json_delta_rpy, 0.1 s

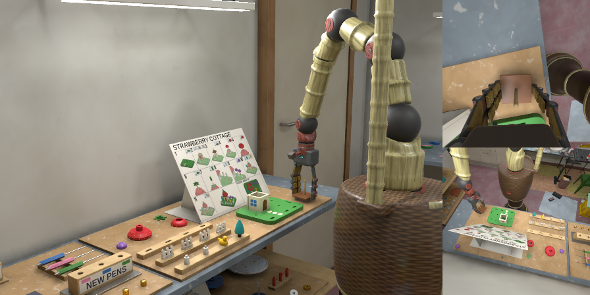R 505 -133 39, 1 0 -100, -100 -4 -1, 71. Base. Camera -771 1320 645, 76 -61 -21, -63 -78 -1

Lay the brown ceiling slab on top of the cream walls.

{"arm": {"position": {"x": 0.4, "y": 11.8, "z": 12.6}, "rotation": {"roll": 0.0, "pitch": -0.1, "yaw": 0.5}, "grip": 0.49}}
